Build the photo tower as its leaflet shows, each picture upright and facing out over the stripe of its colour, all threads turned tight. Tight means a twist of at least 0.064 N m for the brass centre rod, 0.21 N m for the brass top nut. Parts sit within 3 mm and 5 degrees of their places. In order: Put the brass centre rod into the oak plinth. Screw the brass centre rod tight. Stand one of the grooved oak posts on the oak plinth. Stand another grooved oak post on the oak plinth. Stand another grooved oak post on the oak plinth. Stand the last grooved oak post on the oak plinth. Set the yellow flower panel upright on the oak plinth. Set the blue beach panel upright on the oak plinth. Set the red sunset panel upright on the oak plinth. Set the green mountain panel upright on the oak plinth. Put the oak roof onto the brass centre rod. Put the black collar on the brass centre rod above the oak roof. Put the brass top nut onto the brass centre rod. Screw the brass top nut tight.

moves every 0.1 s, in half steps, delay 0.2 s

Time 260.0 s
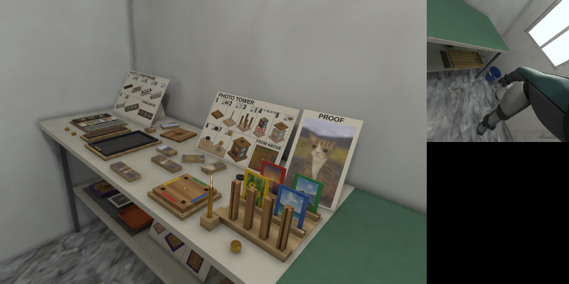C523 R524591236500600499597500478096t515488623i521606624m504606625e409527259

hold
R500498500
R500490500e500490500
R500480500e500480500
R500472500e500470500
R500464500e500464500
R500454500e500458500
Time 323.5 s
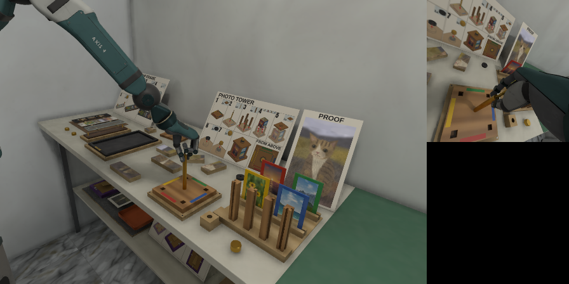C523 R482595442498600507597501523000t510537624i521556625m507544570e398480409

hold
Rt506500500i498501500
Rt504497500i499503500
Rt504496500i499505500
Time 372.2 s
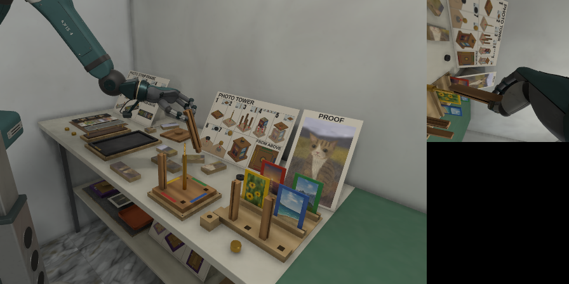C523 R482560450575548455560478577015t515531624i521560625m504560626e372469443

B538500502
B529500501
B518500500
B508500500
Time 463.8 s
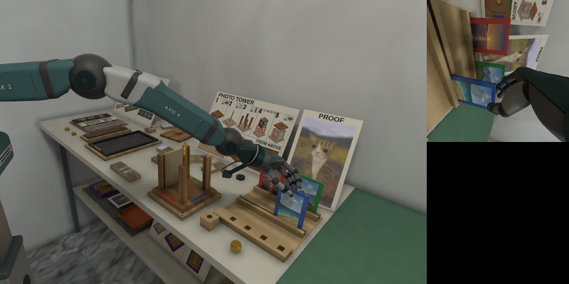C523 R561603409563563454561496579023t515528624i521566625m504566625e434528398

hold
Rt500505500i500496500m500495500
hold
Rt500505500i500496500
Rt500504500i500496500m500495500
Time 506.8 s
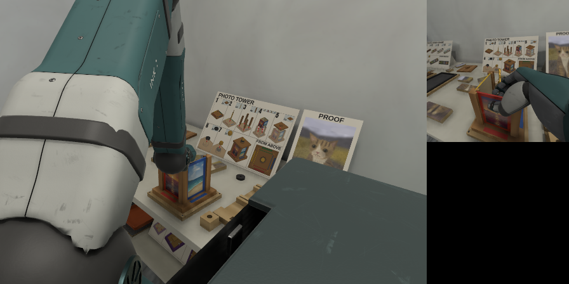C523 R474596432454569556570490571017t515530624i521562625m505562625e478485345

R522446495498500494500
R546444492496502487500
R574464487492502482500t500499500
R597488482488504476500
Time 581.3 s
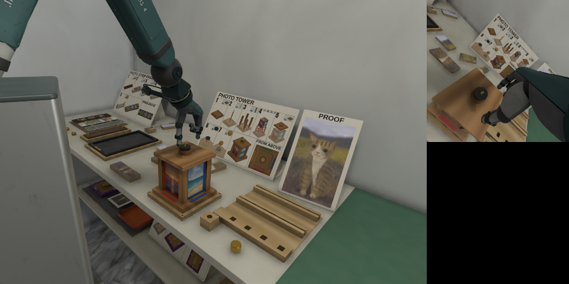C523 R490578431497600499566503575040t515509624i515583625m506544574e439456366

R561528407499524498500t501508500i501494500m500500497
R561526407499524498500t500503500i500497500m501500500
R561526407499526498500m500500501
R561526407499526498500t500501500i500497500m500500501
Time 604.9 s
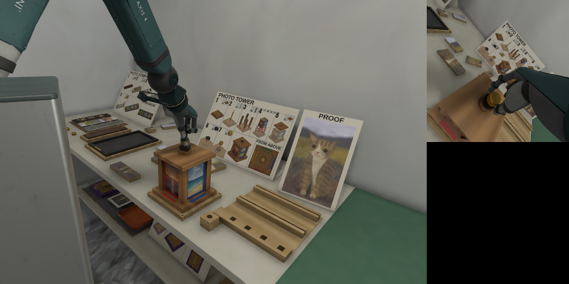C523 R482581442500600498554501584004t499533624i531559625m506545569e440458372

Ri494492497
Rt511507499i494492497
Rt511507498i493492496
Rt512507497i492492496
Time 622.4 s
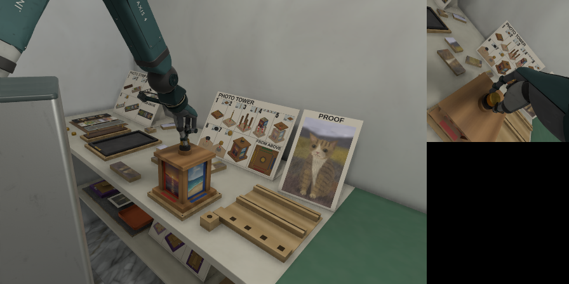C523 R482581442500600498554501584008t503531625i526561625m507544570e440458372

Rt512510497i494491497
Rt511511497i495490497
Rt509512497
Rt503498500i497502500
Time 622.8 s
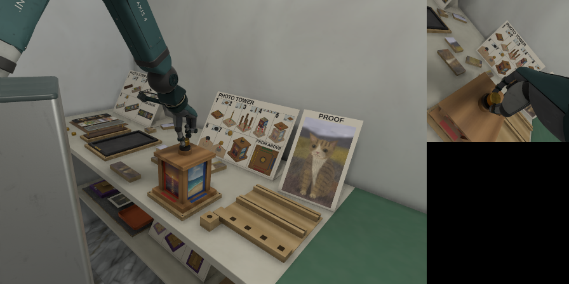C523 R482581442500600498554501584013t512527625i518565625m507544570e440458372

Rt501495500i499505500
Rt499496500i501505500
Rt494498500i507503500
Rt487503500i512498500
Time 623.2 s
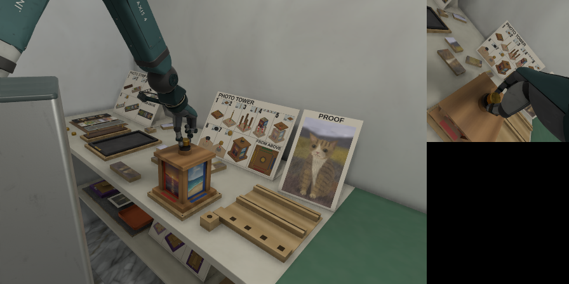C523 R482581442500600498554501584018t515524625i515568625m507544570e440458372

Rt484507500i515493500
Rt488509500i511492500
Rt497509499i503491499
Rt506511499i496489498
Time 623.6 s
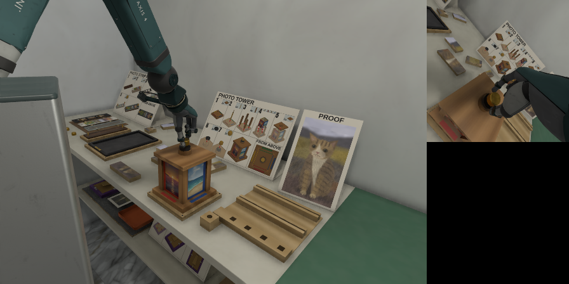C523 R482581442500600498554501584012t499528625i531564626m507544570e440458372

Rt510512499i493488497
Rt510507500i494491498
Ri494492497
Rt510506499i494492497
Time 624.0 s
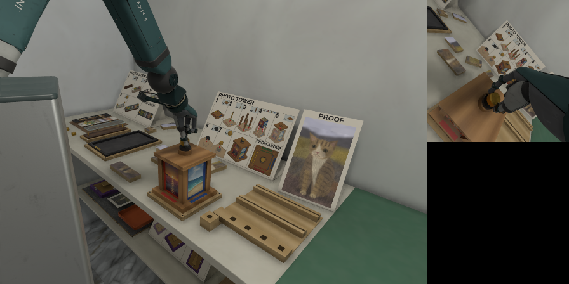C523 R482581442500600498554501584004t501533625i530559625m507544570e440458372

Rt511507498i493492496
Rt512507498i493492496
Rt512509497i493492496
Rt513510497i494491496
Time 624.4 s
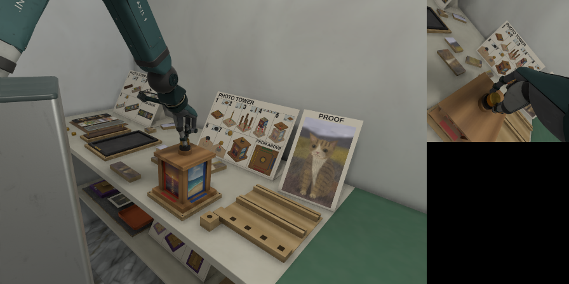C523 R482581443500600498554501584008t504530625i526561626m507544570e440458372

Rt512511497i495490497
Ri496490497
Rt504499500i497502500
Rt502496500i499504500
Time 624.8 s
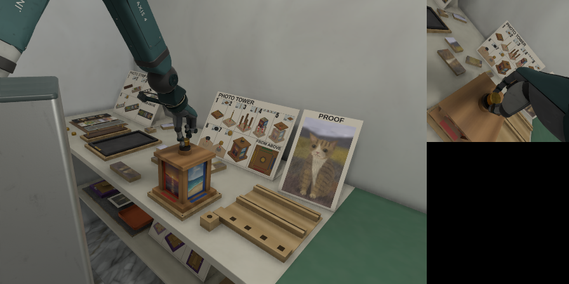C523 R482581442500600498554501584013t513527625i517565625m507544570e440458372

Rt501496500i500505500
Rt496497500i504503500
Rt489501500i510500500
Rt484505500i514495500
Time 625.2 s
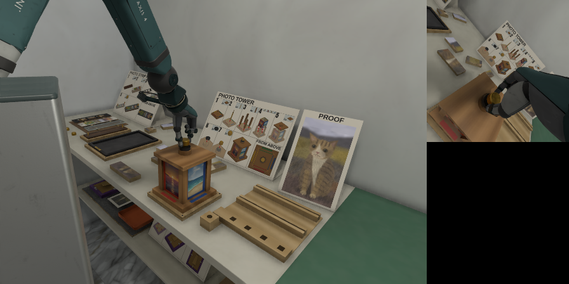C523 R482581442500600498554501584019t515523625i516569625m507544570e440458372

Rt485508500i513492500
Rt493509499i506492499
Rt503511499i499490498
Rt509512499i494488497
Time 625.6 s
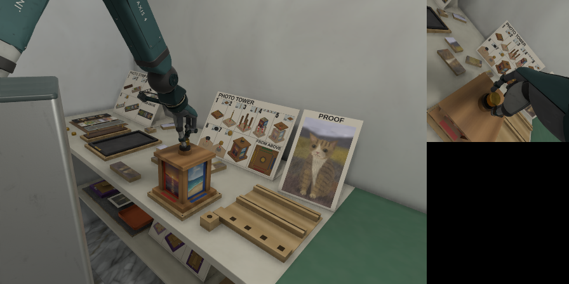C523 R482581442500600498554501584012t498527625i531564626m507544570e440458372

Rt511508500i494491498
hold
Rt510506499i494492497
Rt511507499i494492497
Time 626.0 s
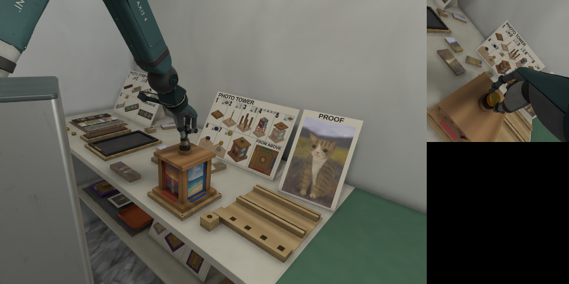C523 R482581442500600498554501584005t501533625i529560625m507544570e440458372

Rt511507498i493492496
Rt512508497i493492496
Rt513509497i493492496
Rt512510497i494491497
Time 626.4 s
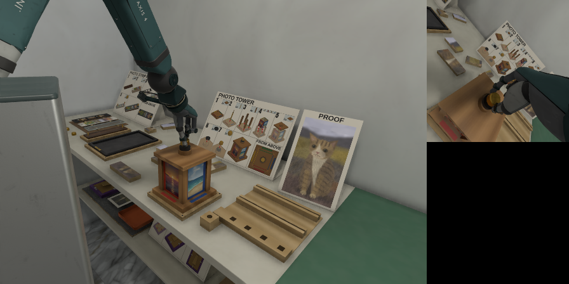C523 R482581443500600498554501584010t505529625i524563625m507544570e440458372

Rt511512497i496490497
Rt505500500i496501500
Rt503498500i498503500
Rt501496500i499505500
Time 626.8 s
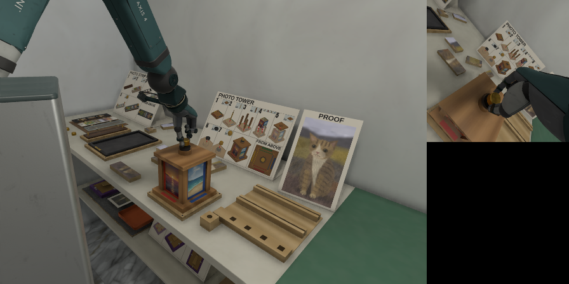C523 R482581442500600498554501584013t513527625i517565625m507544570e440458372

Rt499497500i502504500
Rt492499500i507501500
Rt486503500i513497500
Rt484507500i515493500
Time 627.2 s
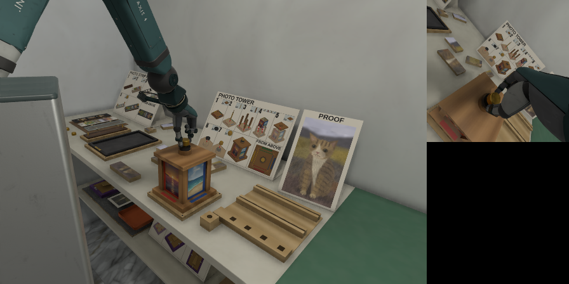C523 R482581442500600498554501584019t514523625i516570625m507544570e440458372

Rt490508500i510492500
Rt499510499i502491499
Rt507512499i495489498
Rt510512499i493488497
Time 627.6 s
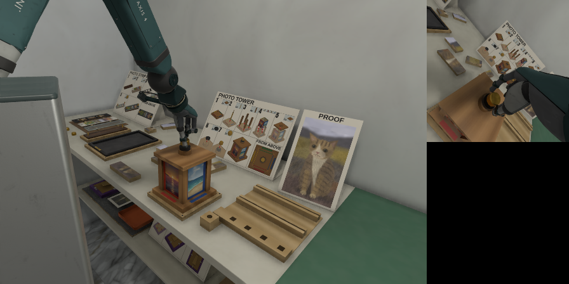C523 R482581442500600498554501584010t498529625i532563625m507544570e440458372

Rt510507500i494491498
Ri495492497
Rt511506499i494492497
Rt511507498i493493496
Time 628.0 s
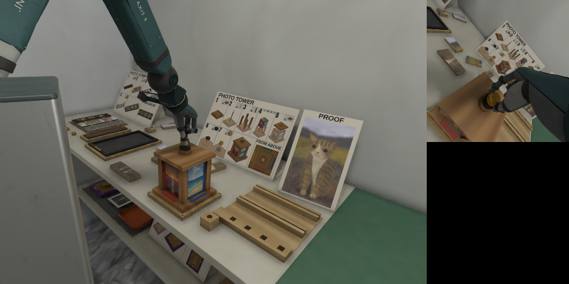C523 R482581442500600498554501584004t501533625i529559626m507544570e440458372

Rt512507497i492493496
Rt513509497i493492496
Rt512510497i494491497
Rt511511497i495490497
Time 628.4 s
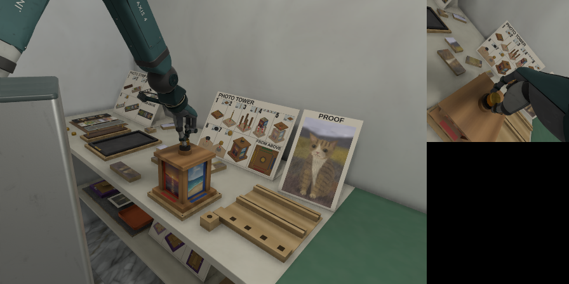C523 R482581443500600498554501584010t506529625i523563625m507544570e440458372

hold
Rt503499500i497502500
Rt502496500i499505500
Rt500496500i500505500
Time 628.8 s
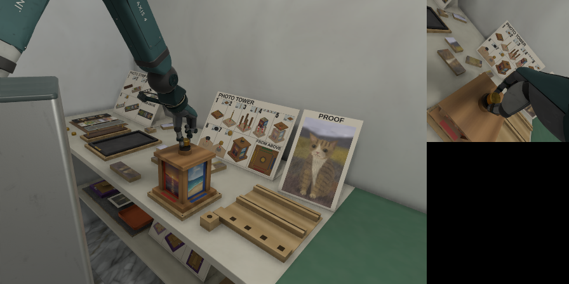C523 R482581442500600498554501584013t514526625i516565625m507544570e440458372

Rt495498500i505503500
Rt488501500i511499500
Rt484506500i515494500
Rt487508500i513492500
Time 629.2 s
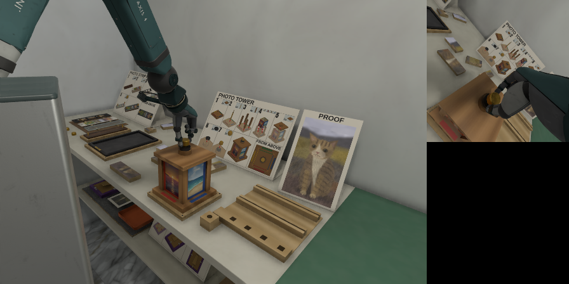C523 R482581442500600498554501584020t512523625i518570625m507544570e440458372

Rt495509499i505491499
Rt504511499i497490498
Rt509513499i493488497
Rt511507500i494491498
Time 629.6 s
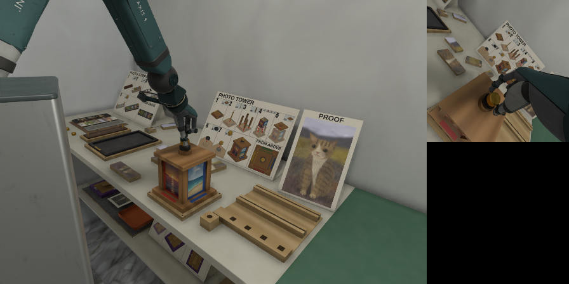C523 R482581442500600498554501584006t498531625i532561625m507544570e440458372

hold
Rt510506499i494492497
Rt511507498i494492496
Rt512507498i493492496
